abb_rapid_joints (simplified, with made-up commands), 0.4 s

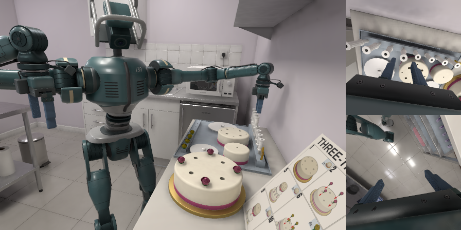R joints 112 78 -82 129 -67 109 -51, 302 -307 252, 0 0 -100, 96 29 0, 110. L joints 100 86 -88 73 88 -101 27, 372 622 179, 0 0 -100, 64 -77 1, 41. Torso joints 427. Base. Camera 927 -282 438, -79 53 -30, 54 84 4
T_ROB_R: MoveAbsJ [111.7,77.9,-82.3,129.2,-67.3,109.2,-51.5], v10, fine, tool0;
T_ROB_R: g_MoveTo 110.0;
T_ROB_L: MoveAbsJ [100.1,86.2,-88.4,73.5,87.6,-101.3,26.8], v10, fine, tool0;
T_ROB_L: g_MoveTo 40.8;
Set_torso [426.6];
Set_base [0.0,0.0,0.0];

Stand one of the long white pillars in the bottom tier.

T_ROB_R: MoveAbsJ [111.7,77.9,-82.3,129.2,-67.3,109.2,-51.4], v10, fine, tool0;
T_ROB_L: MoveAbsJ [98.0,86.4,-89.4,73.6,88.2,-98.2,26.9], v30, fine, tool0;
Set_base [0.2,-0.1,0.0];
